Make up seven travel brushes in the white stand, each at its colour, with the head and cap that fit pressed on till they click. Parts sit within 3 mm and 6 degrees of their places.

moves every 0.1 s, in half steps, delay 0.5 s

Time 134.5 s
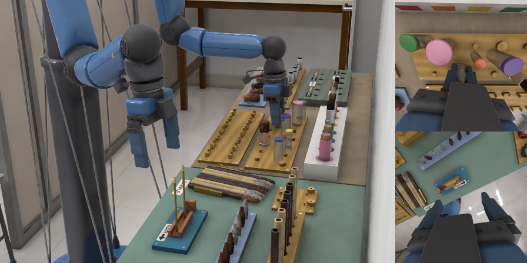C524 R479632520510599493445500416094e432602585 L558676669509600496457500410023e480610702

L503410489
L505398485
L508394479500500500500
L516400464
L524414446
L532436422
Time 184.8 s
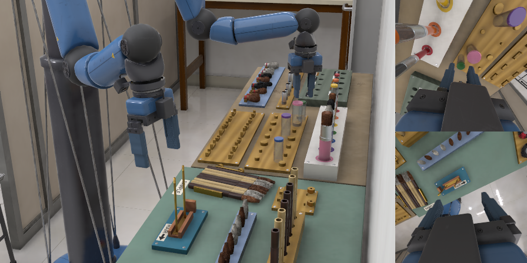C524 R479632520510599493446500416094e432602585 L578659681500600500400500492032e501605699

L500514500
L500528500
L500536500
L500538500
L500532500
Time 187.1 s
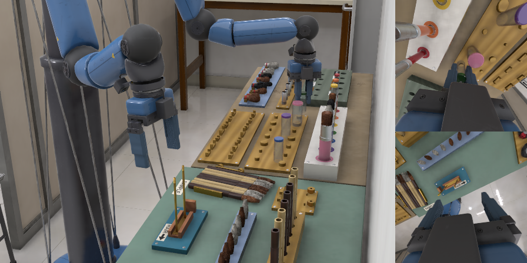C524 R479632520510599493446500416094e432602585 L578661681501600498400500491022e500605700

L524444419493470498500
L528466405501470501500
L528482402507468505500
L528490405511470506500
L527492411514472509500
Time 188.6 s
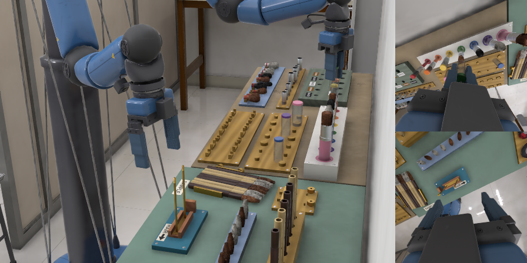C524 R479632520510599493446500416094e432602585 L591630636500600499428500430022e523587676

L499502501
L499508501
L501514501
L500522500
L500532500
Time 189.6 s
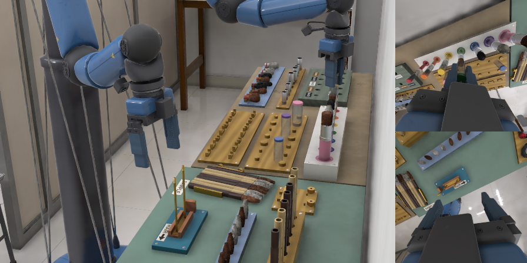C524 R479632520510599493446500416094e432602585 L591636637500600499428499430022e523587676

L496528501
L494536503
L494544503
L494548505
L494550505
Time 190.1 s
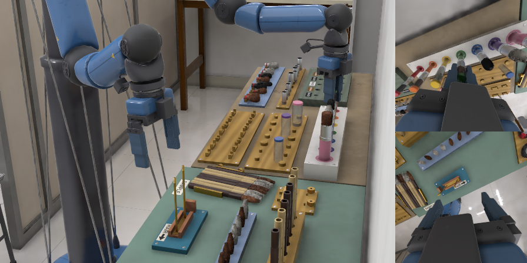C524 R479632520510599493446500416094e432602585 L591647637500600499428500430022e522588677

hold
hold
hold
L496532504
L497516503
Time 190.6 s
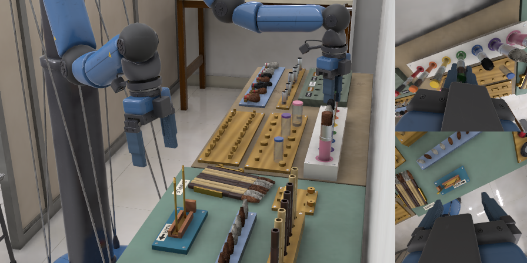C524 R478632520510599493446500416094e432602585 L591647637502600499428501430022e522587677

L499500501
L500486500
L499482501
L496482501
L496490501501500499500
hold
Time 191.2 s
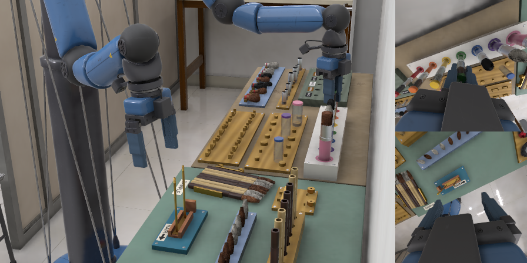C524 R479632520510599493445500416094e432603585 L591647637502600499428500430022e521588677

hold
hold
hold
hold
hold
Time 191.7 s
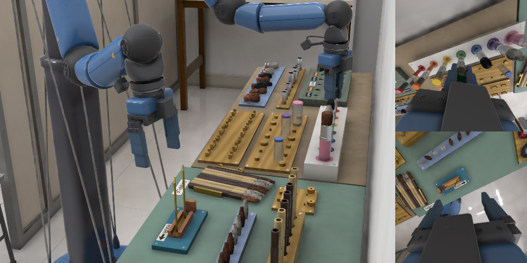C524 R479632520510599493445500416094e432602585 L591645636501600499428500430022e522588677

L499506501
L499514501501500501510
L499512501501500501509
hold
hold
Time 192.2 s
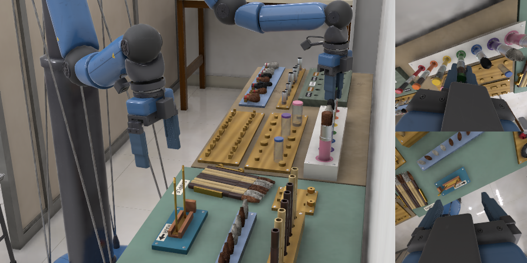C524 R480632520510599493446500416094e432602585 L591645636501600500428500430022e522588677

hold
hold
L500500500
hold
hold
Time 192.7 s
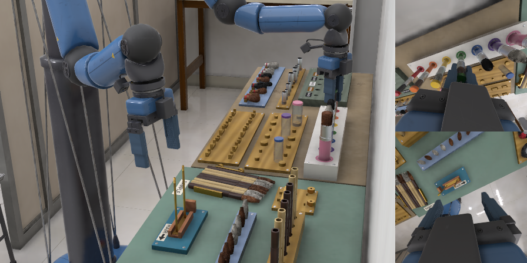C524 R479632520510599493446500416094e432602585 L591647636501600500428500430024e522588677

hold
L488494514
L472490523500500500504
L447490516500498500500
L425490500500496500500
L417496467500492500500
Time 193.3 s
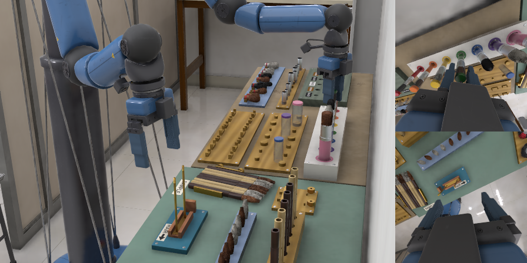C524 R479632520510599493446500416094e432602585 L591647637500600500428500430031e522587677

L418502436500490500500
L425506419500490500500
L428510417501490501500
L432514418500490503500
L436518423499490501500
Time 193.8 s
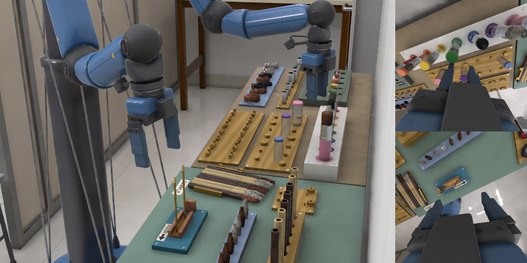C524 R479632520510599493446500416094e432602585 L578645638500600500430500429035e512595681

L448532442499492501500
L464542460500492500500
L481544479
L493538493497498500500
L500526500497498500500
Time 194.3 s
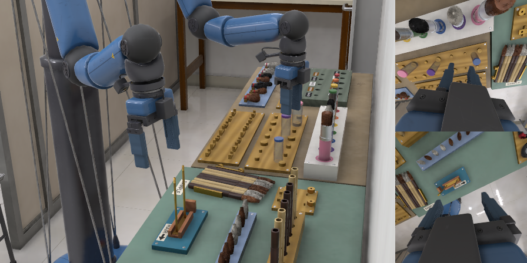C524 R479632519510599493445500416094e432602585 L558647617500600500437500422035e503598674

L501514501
L500506500
hold
hold
hold
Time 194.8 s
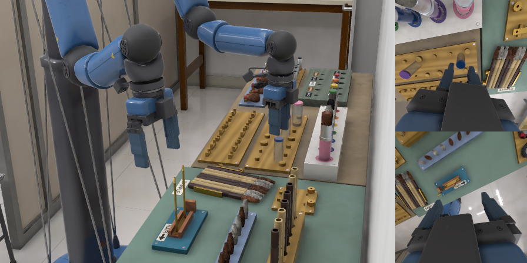C524 R479632520510599493446500416094e432602585 L551658609500600500441500419035e500597670

hold
L500514503
L500530503
L501538501501500501500
L500538500
L500532500
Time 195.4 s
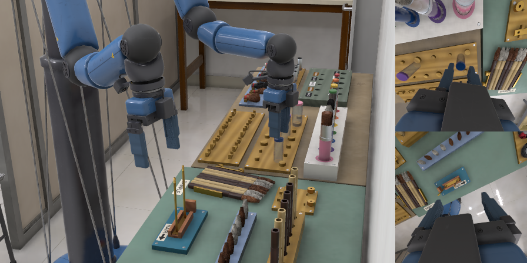C524 R479632520510599493445500416094e432602585 L551659609500600500442500419035e500597670

L500522500500500500465
L500514500
L500508500
hold
hold
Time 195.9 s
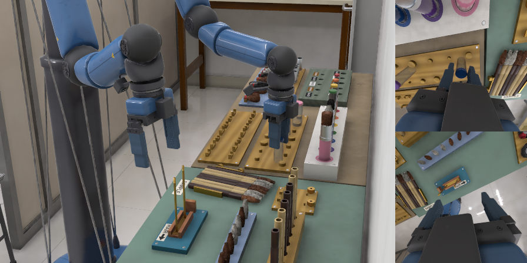C524 R479632520510599493446500416094e432602585 L551668609499600501442500419035e501596670

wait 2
L500486503
L503468503
L511444503
L519422507
L526410509
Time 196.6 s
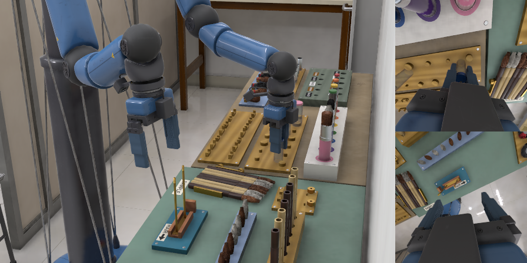C524 R479632520510599493446500416094e432602585 L552671609499600500442500419024e501596669

L531406510
L535406512
L540412515
L553420520
L564430526
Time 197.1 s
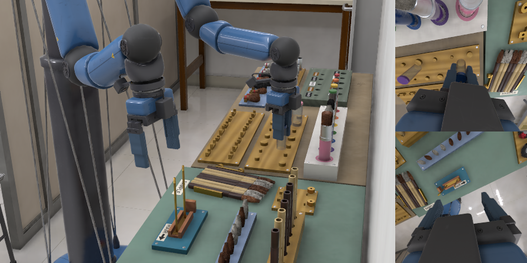C524 R479632520510599493446500416094e432602585 L554659610500600500442500419024e502596670

L574450528
L581472530
L574488528
L558498523
L539506516
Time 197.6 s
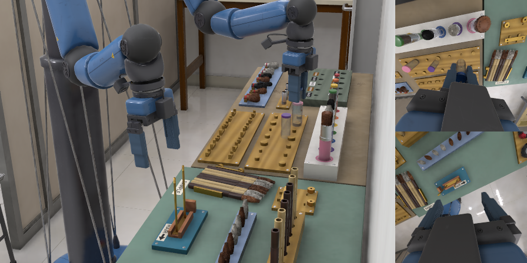C524 R479632520510599493446500416094e432602585 L565634614499600500442500419024e509592668

L524512508
L508512503
L503508500
hold
L500502500
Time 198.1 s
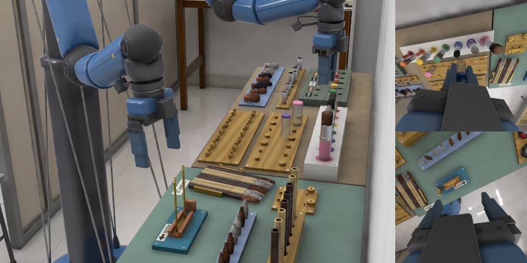C524 R479632520510599493446500416094e432602585 L584627621499600500442500419024e522583668

hold
hold
L499502501
L499506501
L499514501
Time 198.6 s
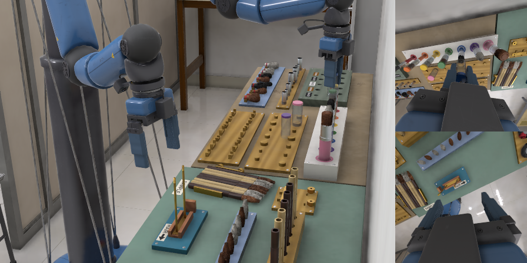C524 R479632520510599493445500416094e432602585 L587630622499600500442500419024e523582668

L500522500
L500534500
L500544500
L499550501
L499550501
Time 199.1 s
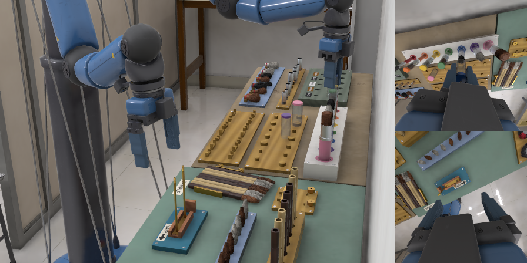C524 R479632520510599493446500416094e432602585 L587631623499600500442500419024e523582668

L499542501
L497532503
L496528504
L494536505
L494544505
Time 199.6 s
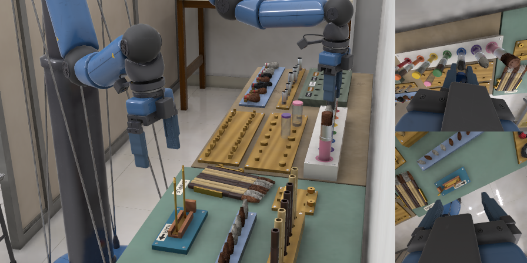C524 R479632520510599493446500416094e432602585 L587641623499600501442500419024e523583669

L494550505
hold
hold
hold
hold
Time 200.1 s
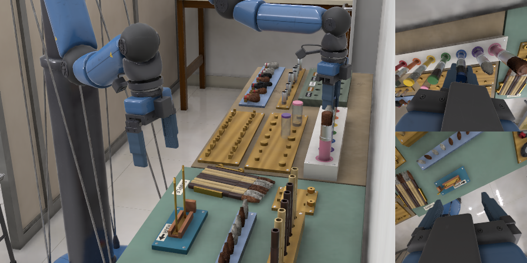C524 R478632520510599493446500416094e432602585 L587646623500600500442500419024e523582669

hold
L496518504
L500508503
L501506501
L499506501
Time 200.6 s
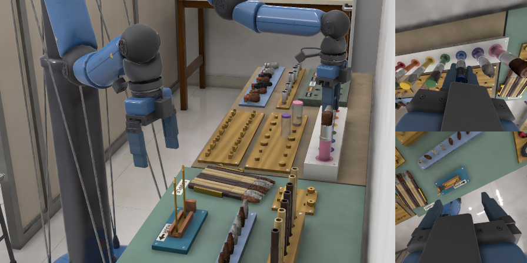C524 R479632520510599493446500416094e432602585 L587649623501600500442500419025e522583669

hold
hold
L497496503
L499486501
L500484500
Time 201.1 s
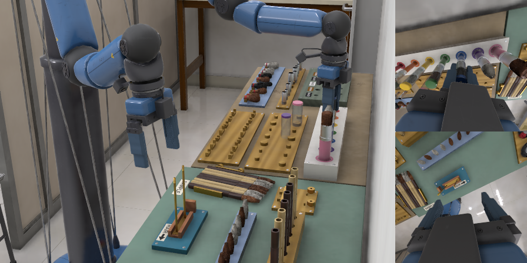C524 R479632520510599493445500416094e432602585 L587649622500600500442500419024e523583669

L500488500
L499492501
hold
hold
hold
